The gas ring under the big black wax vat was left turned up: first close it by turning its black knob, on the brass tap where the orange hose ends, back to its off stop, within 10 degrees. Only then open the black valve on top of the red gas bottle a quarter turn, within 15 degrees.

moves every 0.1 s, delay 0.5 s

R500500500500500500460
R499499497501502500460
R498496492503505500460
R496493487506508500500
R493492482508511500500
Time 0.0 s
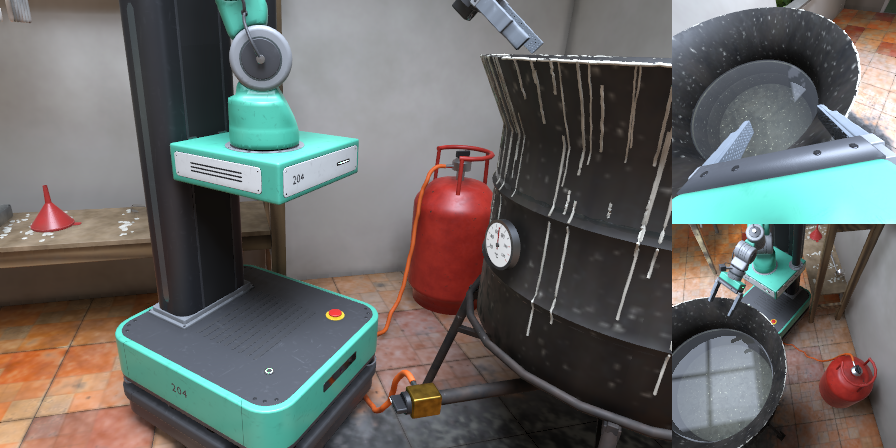C521 R580498460562565457446495416110e451429491

R490489476510514499460
R488487471511517499460
R484485466513520499460
R479485462515522499462
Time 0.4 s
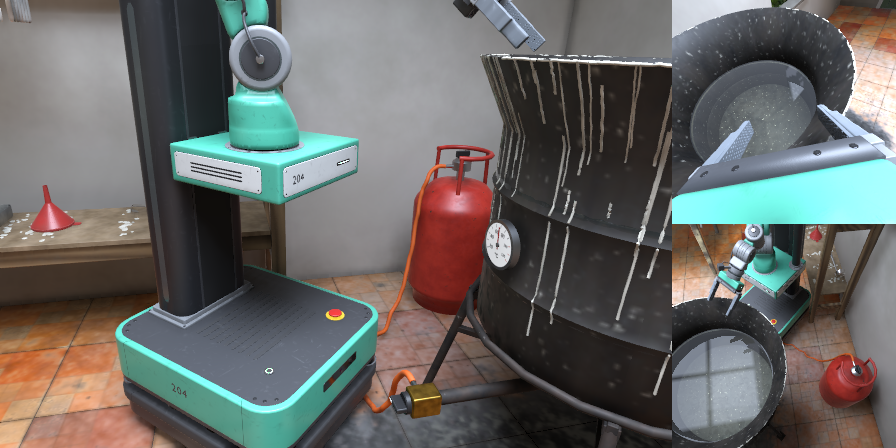C521 R579497457559567456441499419105e451429491

R474487460516523498500
R471492461517524497500
R469498463517524497500
R467503465516523497500
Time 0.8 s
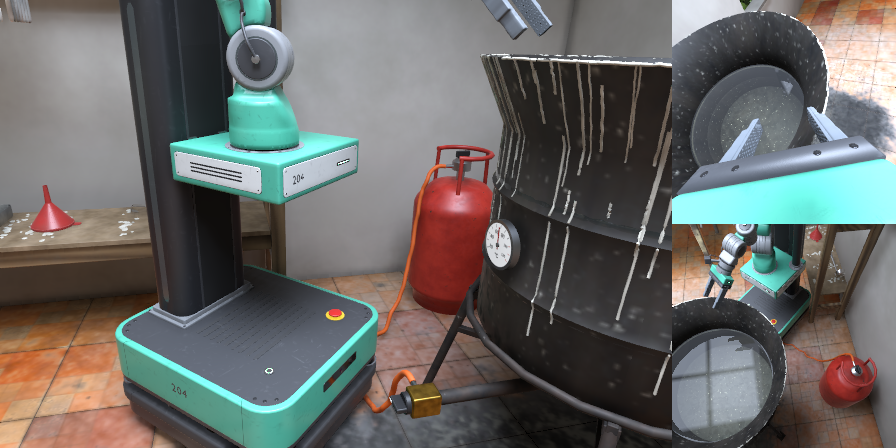C521 R574492445550574454424512436069e452429493

R465509468516524497500
R465516471516524498500
R469526475517523498500
R472536479518523498500
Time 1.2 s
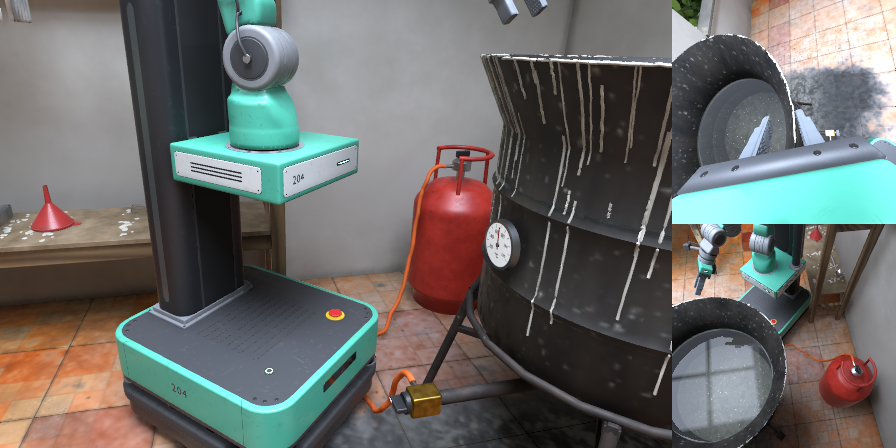C521 R563488429538583459409527470040e454428496

R477545485518522499500
R481551489519522500500
R484555491520521499500
R485558493520521499500
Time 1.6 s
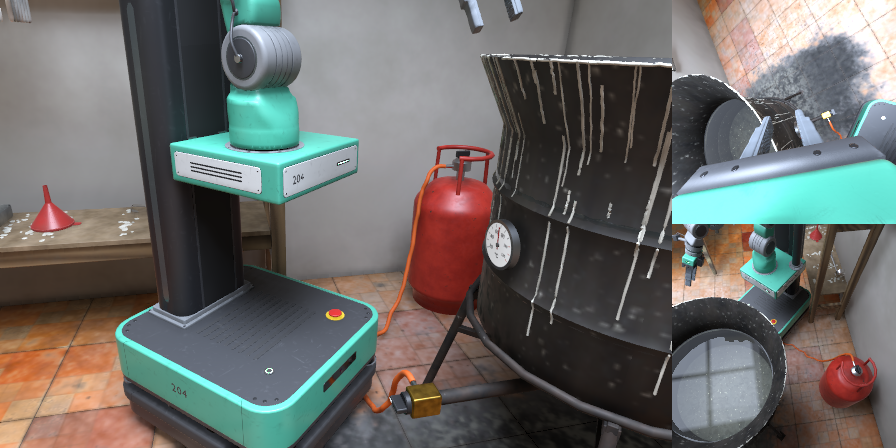C521 R549495417529591469406533509040e457428497

R487558496520520499500
R489559499520520499500
R489559500520520499500
R489559501521521499500
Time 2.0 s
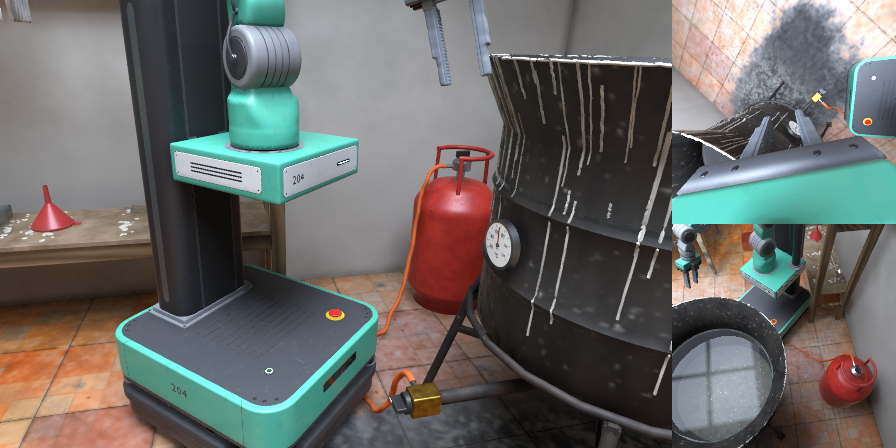C521 R540516412523597487415526546040e466428489

R490558501520521499500
R490558503520520499500
R490557503520520499500
R490557504520521499500
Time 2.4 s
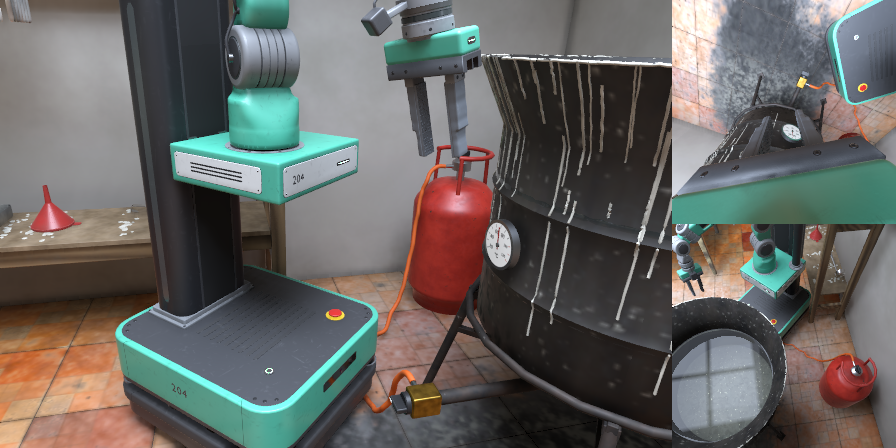C521 R535540411523597509434509574040e474432472

R490557505519521499500
R491556505519522499500
R491555506519522499500
R491555506519522499500
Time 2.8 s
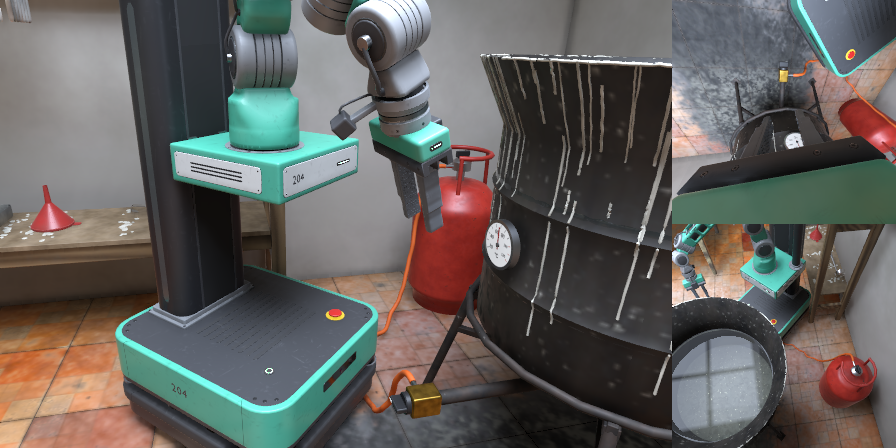C521 R531564412529591530458484589040e478443451

R491554506518522499500
R491555507518522499500
R491554507517522499500
R491554508518523499500
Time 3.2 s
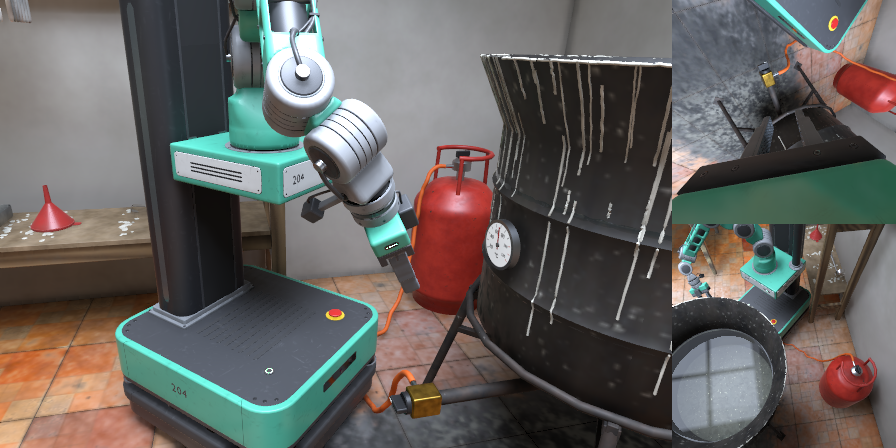C521 R527588414541580544486458590040e476462432

R492553508518523499500
R493552508517523499500
R494552509517523499500
R495550510517524498500
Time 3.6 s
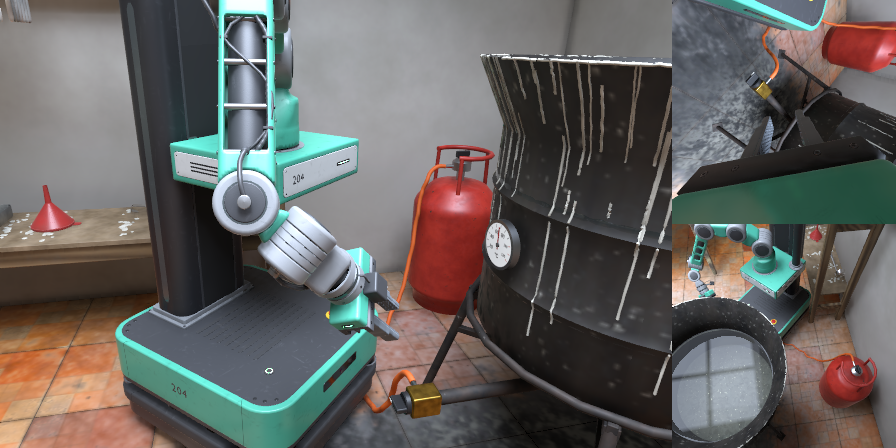C521 R524610417556567548512435575040e468487419

R497545509516522498500
R499539509514520499500
R501531507511516499500
R502524505509513499500
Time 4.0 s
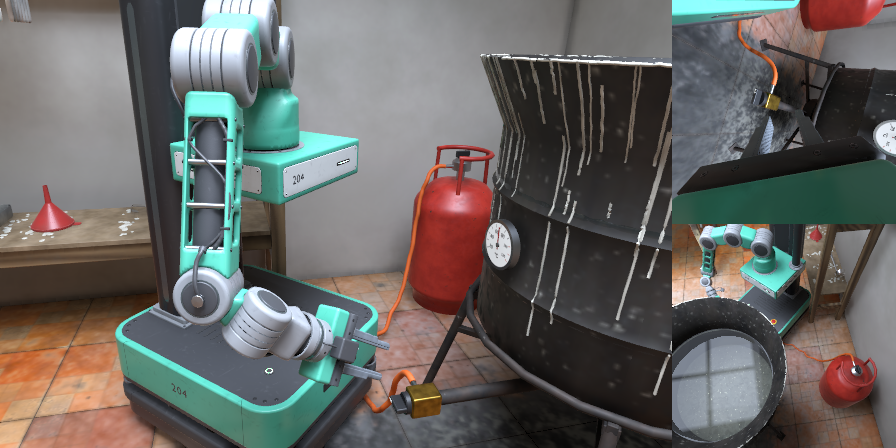C521 R521632421573553543531418548040e457515417

R502517504506510499500
R502512503504507500500
R501506501502504500500
hold
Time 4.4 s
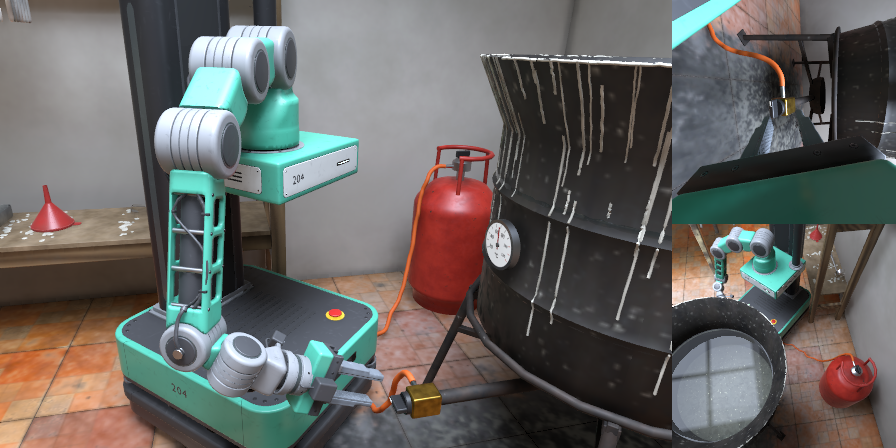C521 R520648425584543532539410520040e449538424

hold
R500501500
hold
R500500500
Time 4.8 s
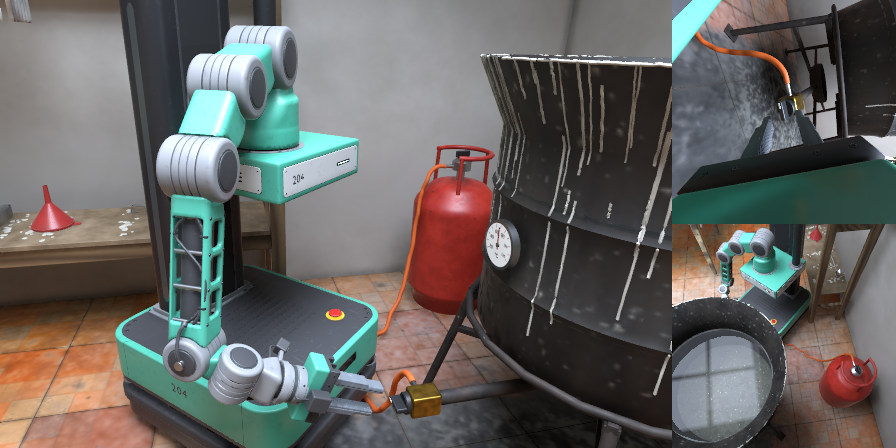C521 R521653426588540526539408509040e448546428

R501500500500500500493
R506503502
R512506503
R516509505
R518509506
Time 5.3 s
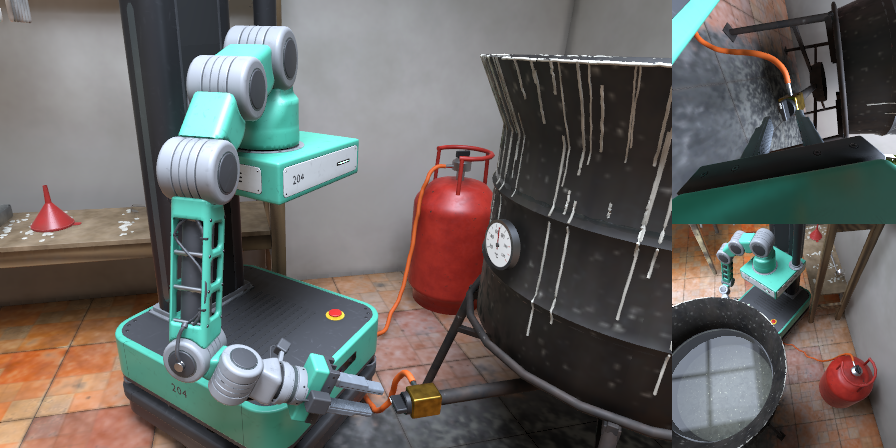C521 R521654426588540525539408509040e448546428

R517508505500501501494
R514506503
R510505503500501500493
R506503502
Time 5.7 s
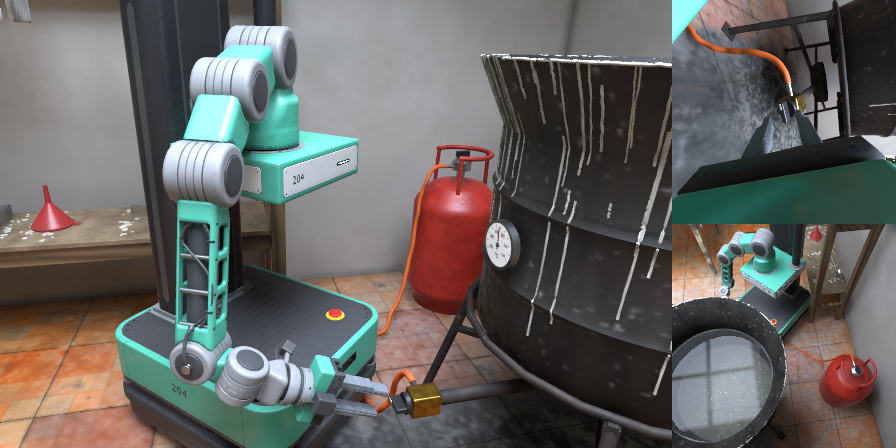C521 R525656427588540526539408509033e451548429

R503501501500500500495
hold
R500500499500500500494
hold
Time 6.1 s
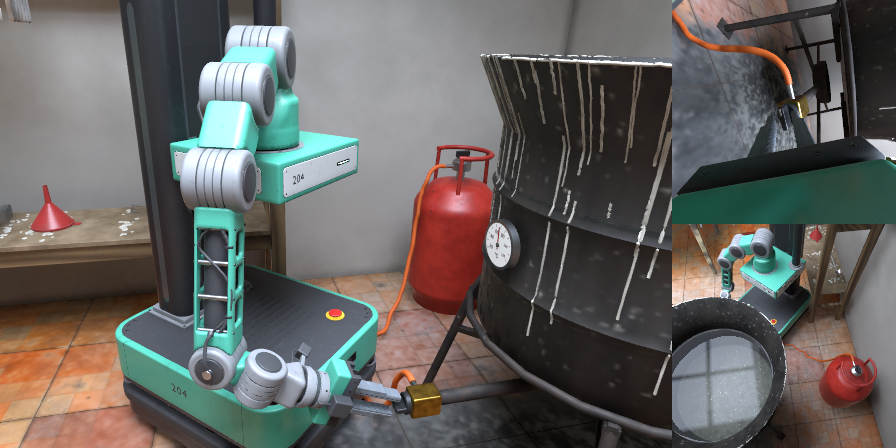C521 R531659429588541525540409508020e456551430

R500500499500500500494
R500500499503502502504
R500500499507504504500
R500500499511507507500
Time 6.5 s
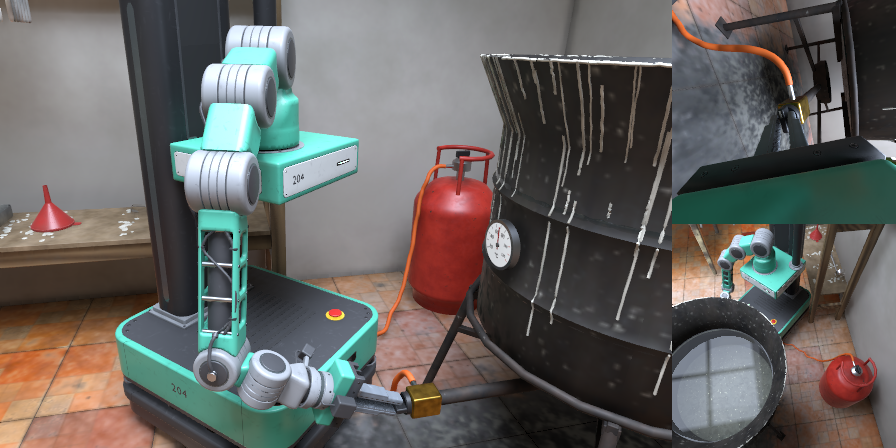C521 R532659429588541525540409508015e456551430

R499500499514508508500
R499500499515509509500
R500500499515509509500
R500500500515510510500
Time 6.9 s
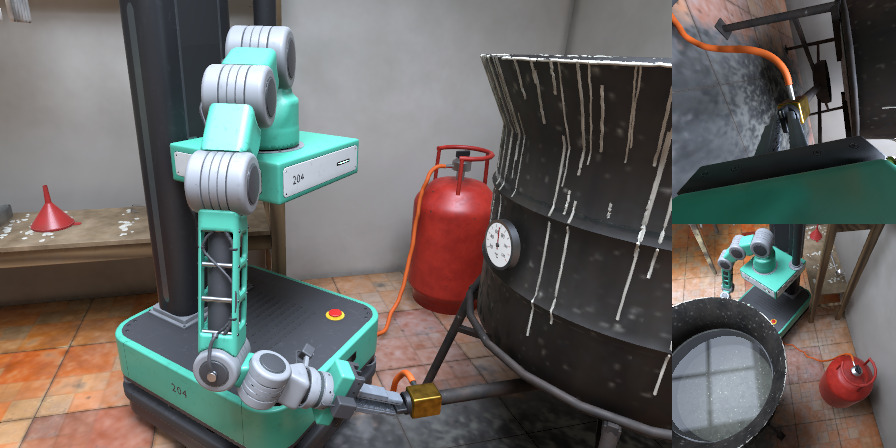C521 R532659429587542525542409503015e457550429

R500500500515510510500
R500501500515510509500
R501501500515511509500
R501501500515511509500
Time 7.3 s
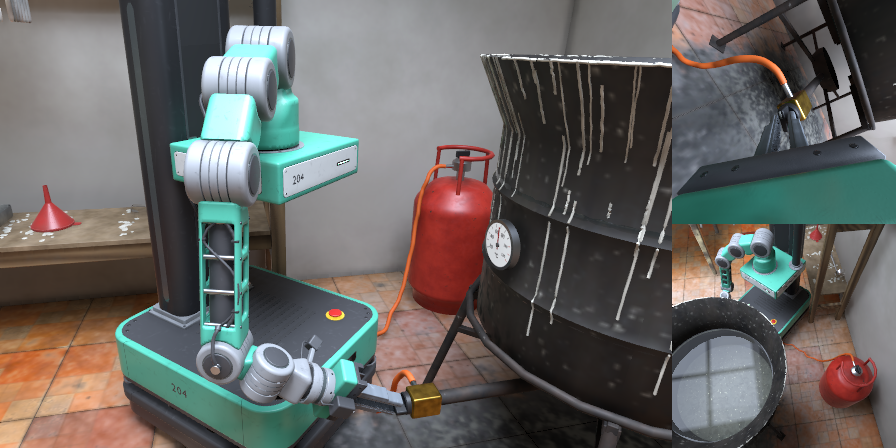C521 R532659429585546524551416480015e458545426

R501501501515511509500
R502501501514512508500
R502501501514512508500
R503501501514512508500
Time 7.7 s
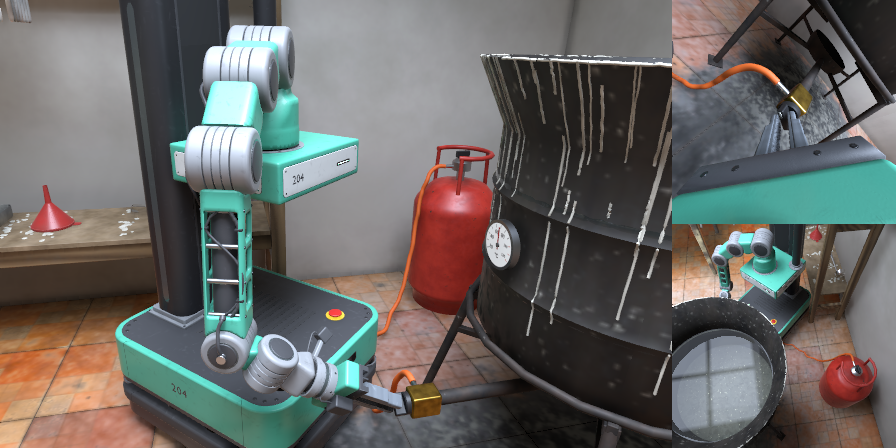C521 R531659429582552523556430456015e459539423

R503501501514512508500
R503501502514512507500
R503501502514513506504
R504501502514513506500
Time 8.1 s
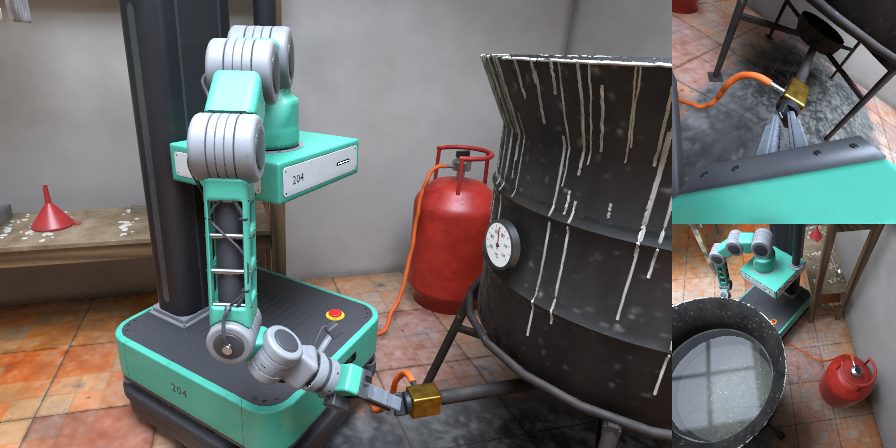C521 R531659429579558521555448435014e461534421

R503502502514513507500
R504501502514513506500
R503501502513513506504
R503501501512511505500
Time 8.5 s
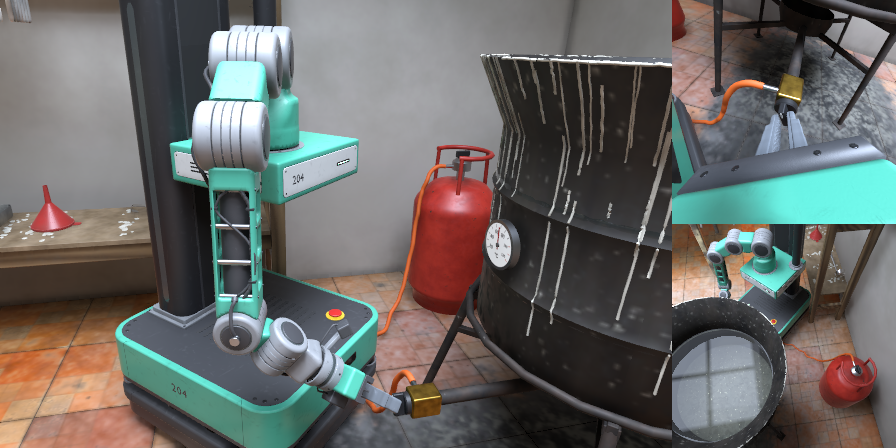C521 R530659428576562519546468417013e464531420

R503501501510509504500
R503501501508506503504
R503501501506503502500
R503501501504501501500
